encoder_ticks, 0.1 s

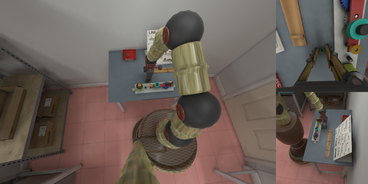R joints -9 16 43 98 0 23 -80, 503 79 21, 0 0 -100, -100 1 0, 28. Torso joints 239. Camera 34 190 904, 36 -2 -93, -4 -100 0
1941,2230,2536,3162,2047,2311,1138,28,239

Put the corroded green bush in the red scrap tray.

1941,2230,2536,3162,2048,2311,1138,9,239
